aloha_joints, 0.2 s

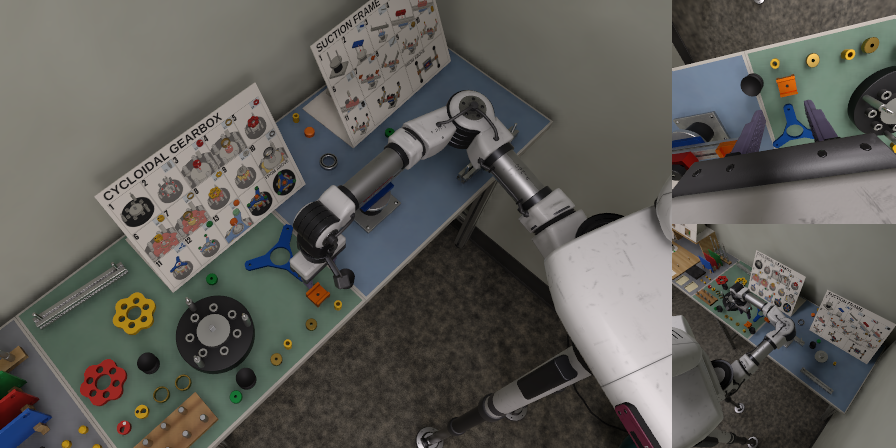R joints -6 99 -90 105 -81 88 88, 492 420 136, 0 0 -100, -39 92 0, 55. Torso joints 681. Base. Camera 79 569 1227, 41 -19 -89, -39 -92 1
[-0.105, 1.723, -1.562, 1.838, -1.421, 1.543, 1.535, 0.50, 0.681, 0.000, 0.000, 0.000]

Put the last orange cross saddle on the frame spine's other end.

[-0.117, 1.680, -1.623, 1.849, -1.478, 1.492, 1.553, 0.50, 0.681, 0.000, 0.000, 0.000]
